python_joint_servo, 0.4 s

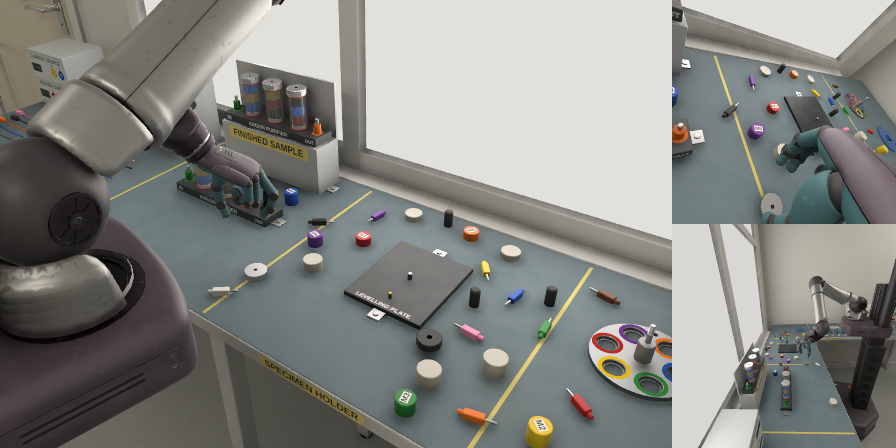R joints -15 64 51 105 88 -79 -30, 409 289 114, 0 1 -100, 81 -59 0, 51, tips 14 13 125, 24 80 125, 6 80 125, -10 40 66, -21 39 59. Torso joints 785. Base. Camera -9 -525 665, 51 67 -55, 78 -62 -4
arm.servo_j([-0.269, 1.119, 0.890, 1.828, 1.528, -1.380, -0.520])
arm.gripper.move(0.051)
arm.move_thumb(0.014, 0.013, 0.125)
arm.move_index(0.024, 0.080, 0.125)
arm.move_middle(0.006, 0.080, 0.125)
arm.move_ring(-0.010, 0.040, 0.066)
arm.move_little(-0.021, 0.039, 0.059)
torso.move(0.785)
base.move(0.000, 0.000, 0.000)

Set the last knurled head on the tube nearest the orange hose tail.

arm.servo_j([-0.256, 1.233, 0.785, 1.903, 1.360, -1.313, -0.385])
arm.gripper.move(0.052)
arm.move_ring(-0.010, 0.040, 0.065)
torso.move(0.786)
